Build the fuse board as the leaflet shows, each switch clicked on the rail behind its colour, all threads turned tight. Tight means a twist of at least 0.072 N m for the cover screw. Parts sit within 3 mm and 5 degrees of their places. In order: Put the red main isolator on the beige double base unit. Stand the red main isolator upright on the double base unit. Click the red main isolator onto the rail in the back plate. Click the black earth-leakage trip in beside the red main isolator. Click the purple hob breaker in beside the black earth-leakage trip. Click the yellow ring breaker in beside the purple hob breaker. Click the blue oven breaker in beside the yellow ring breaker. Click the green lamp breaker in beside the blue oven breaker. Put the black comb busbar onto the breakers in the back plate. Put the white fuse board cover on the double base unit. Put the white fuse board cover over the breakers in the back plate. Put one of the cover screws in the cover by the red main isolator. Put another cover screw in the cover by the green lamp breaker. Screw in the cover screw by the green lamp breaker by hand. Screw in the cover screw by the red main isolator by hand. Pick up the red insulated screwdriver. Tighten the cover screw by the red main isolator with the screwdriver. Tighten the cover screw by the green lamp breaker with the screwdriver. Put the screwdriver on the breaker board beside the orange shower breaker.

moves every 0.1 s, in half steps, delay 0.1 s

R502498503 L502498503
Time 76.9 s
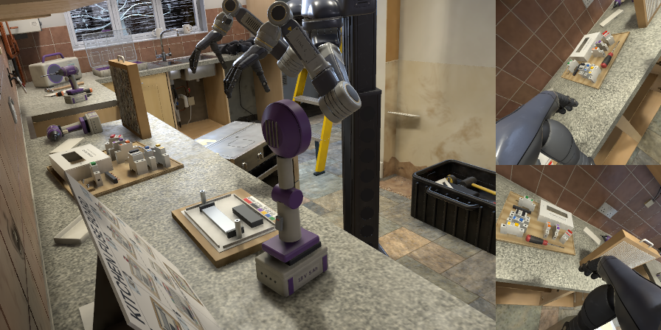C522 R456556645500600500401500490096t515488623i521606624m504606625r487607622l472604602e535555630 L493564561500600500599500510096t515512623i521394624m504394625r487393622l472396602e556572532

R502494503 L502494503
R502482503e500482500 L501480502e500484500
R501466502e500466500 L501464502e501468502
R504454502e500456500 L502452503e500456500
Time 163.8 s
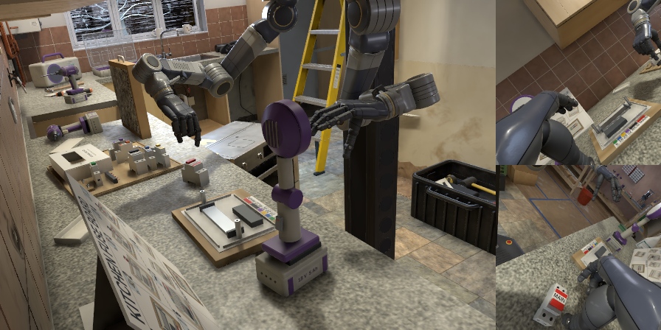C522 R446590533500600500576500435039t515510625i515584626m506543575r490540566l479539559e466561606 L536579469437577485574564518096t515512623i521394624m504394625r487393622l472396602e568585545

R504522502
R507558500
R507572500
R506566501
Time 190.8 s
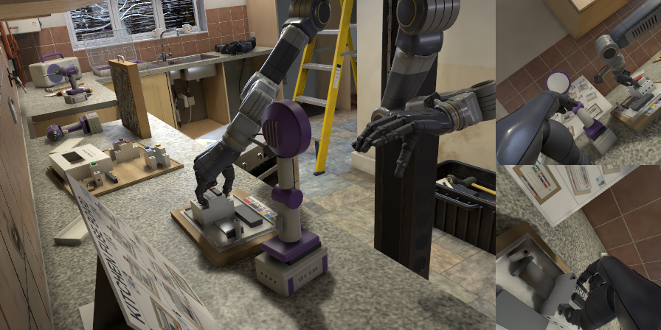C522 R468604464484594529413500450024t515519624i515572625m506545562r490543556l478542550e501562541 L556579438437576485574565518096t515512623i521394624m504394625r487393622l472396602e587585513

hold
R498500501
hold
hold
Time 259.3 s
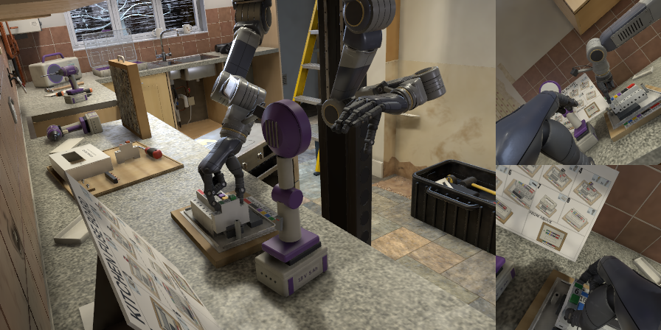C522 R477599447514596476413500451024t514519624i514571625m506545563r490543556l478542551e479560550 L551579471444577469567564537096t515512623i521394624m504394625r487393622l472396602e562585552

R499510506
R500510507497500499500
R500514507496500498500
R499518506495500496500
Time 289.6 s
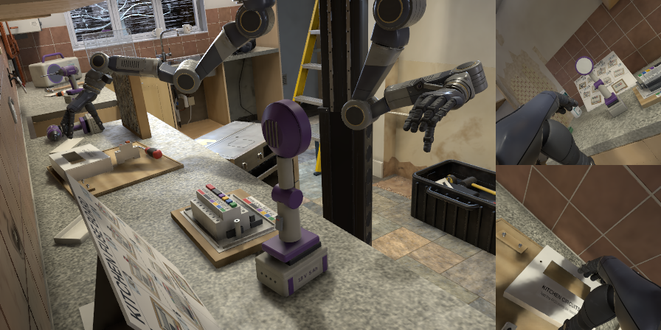C522 R350589588500600500420500440094t515492624i521601626m504602625r488602622l473597606e444554600 L585579463453577456556564553096t515512623i521394624m504394625r487393622l472396602e575584544

hold
R500520500
R501548497
R502560496
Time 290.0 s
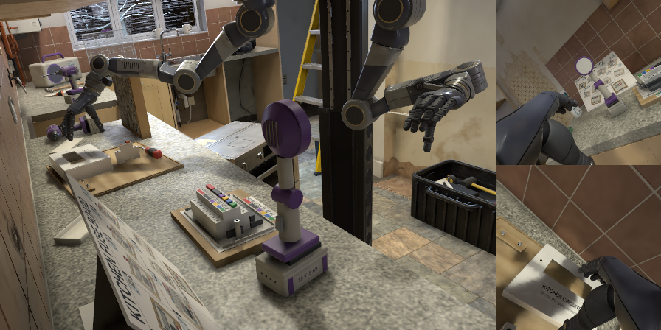C522 R349593588500600500420500440094t515492624i521601626m504602625r488602622l473597606e444555600 L585579463453577456556564552096t515512623i521394624m504394625r487393622l472396602e575584544

R502556499
R501548502
R503542501
R503530501
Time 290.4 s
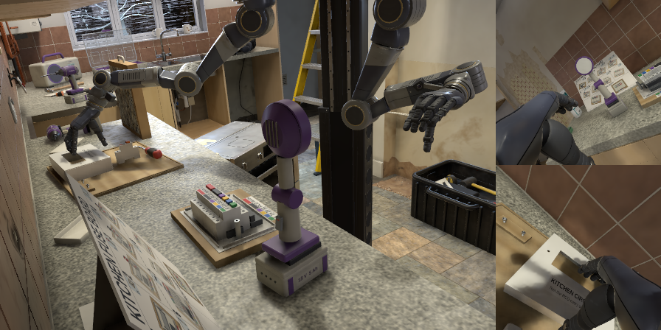C522 R349605587500600500420500440094t515492624i521601626m504602625r488602622l473597606e445556598 L584579463453577456556564553096t515512623i521394624m504394625r487393622l472396602e575584544

R503520501
R503510501
hold
hold
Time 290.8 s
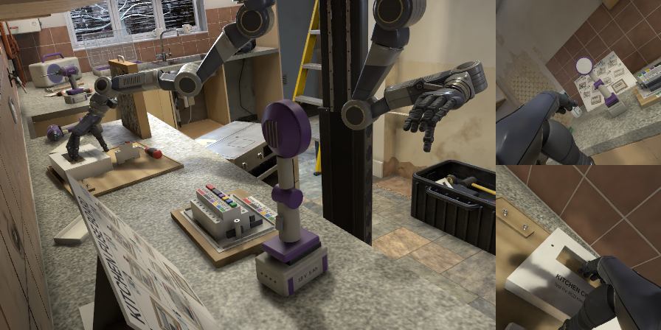C522 R349610587500600500420500440094t515492624i521601626m504602625r488602622l473597606e445557597 L585579463453577456556564552096t515512623i521394624m504394625r487393622l472396602e575584544

Rt500505500i500495500m500494500r500494500l500494503
Rt500511500i500488500m500488500r500488500l500488503
Rt500511500m500488500r500488500l500488503
Rt500510499i500490499m500488500r500488500l500496500
Rt499510500i500490500m500489500r500490500l499502499
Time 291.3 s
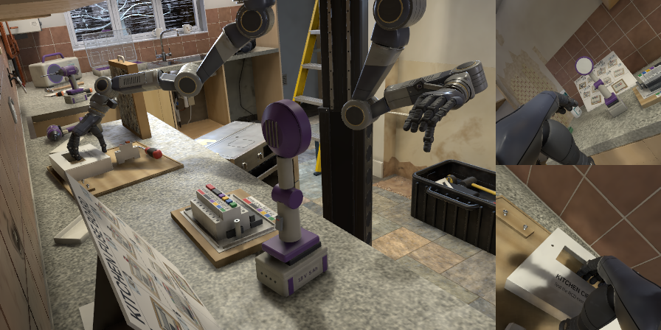C522 R349610587500600500420500440074t516502625i521591626m504591625r488591622l473584611e445557597 L585579463453577456556564552096t515512623i521394624m504394625r487393622l472396602e575584544

Rt500502500i500499500m500499500r499500500l499504498
Rt500508500i500499500r500499500l499503498
Rt500515500i500497500m500501500l499503498
Rt500516500i500495500m500498500l499503498
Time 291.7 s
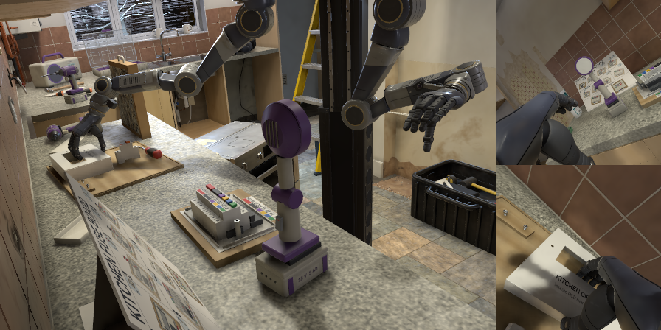C522 R349610587500600500420500440066t515505624i521586626m504586625r487587622l474582611e445557597 L584579463453577456556564553096t515512623i521394624m504394625r487393622l472396602e575584544

Rt500516499i500492500m500494499l499502498
Rl499501498
hold
R503496501498500501500
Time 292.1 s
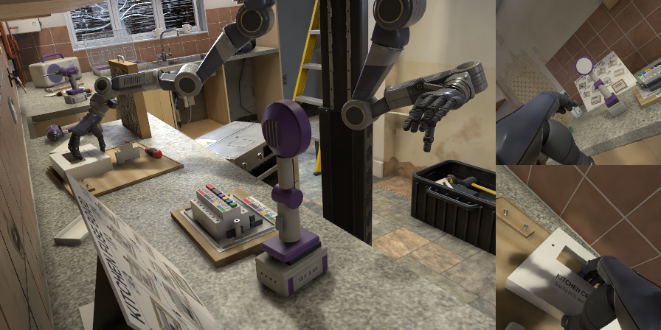C522 R349610587500600501420500440063t515508625i521586625m504586625r488588622l473582611e445557597 L585579463453577456556564552096t515512623i521394624m504394625r487393622l472396602e575584544

hold
R503486501
R503458501
R503430501
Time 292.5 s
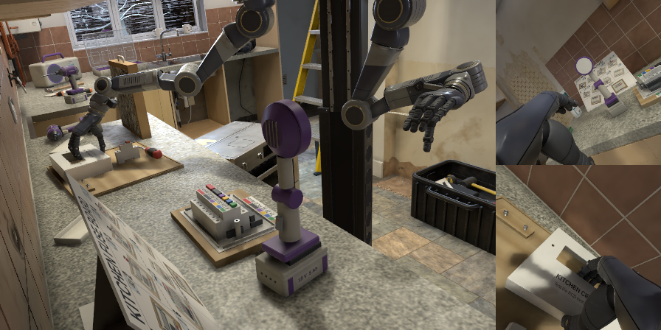C522 R349610587500600500420500440063t515508624i521586625m504586625r488588622l473583609e445557597 L584579463453577456556564552096t515512623i521394624m504394625r487393622l472396602e575584544

R504416500
R506414501
R504408502
R514410496
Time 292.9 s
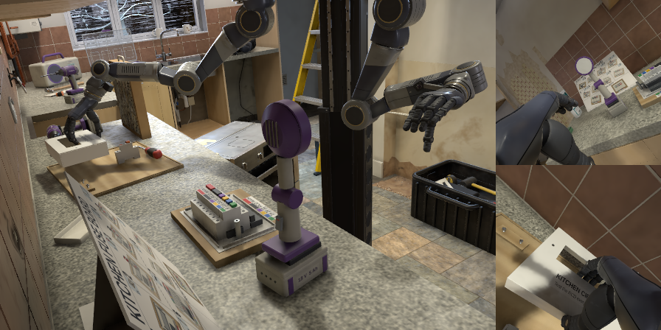C522 R349593587500600500420500440063t516508624i521586625m504586625r488588622l473583609e444555599 L585579463453577456556564553096t515512623i521394624m504394625r487393622l472396602e575585544

R546432480e516520511
R579456463500498500500
R595474455
R597480454500496500500
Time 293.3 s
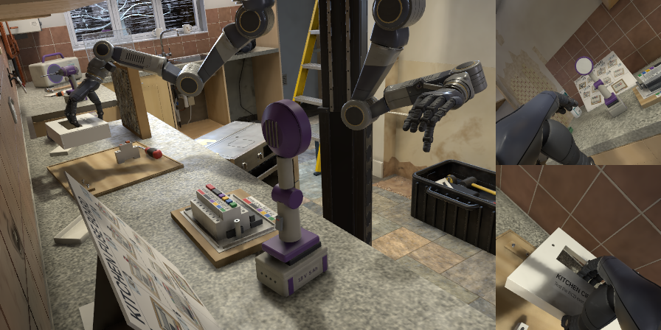C522 R358579583500600500420500440063t516508624i521586625m504586625r488588622l473583609e447559601 L584579463453577456556564553096t515512623i521394624m504394625r487393622l472396602e575585544

R598486453499496498500
R596488453499496498500
R593490449
R591490441499496498500e542536485
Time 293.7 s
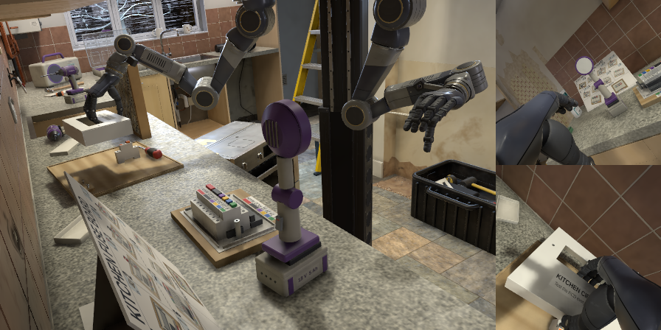C522 R379576573500600501422500438063t516508624i521586625m504586625r488588622l473583609e458571598 L585579463453577456556564553096t515512623i521394624m504394625r487393622l472396602e575585544

R584494431e539532482
R577498424500496500500e533526477
R569502420e529524474
R567504416497496499500
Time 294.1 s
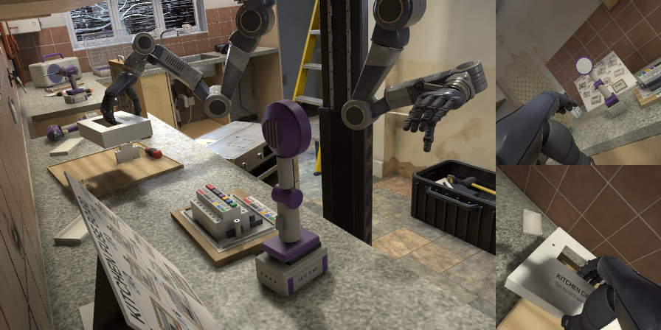C522 R397575558500600501423500436063t516508624i521586625m504586625r488588622l473583609e467578593 L585579463453577456556564553096t515512623i521394624m504394625r487393622l472396602e575584544

R565504416
R565502416500498500500
R565502416500496500500
R565502416498496501500
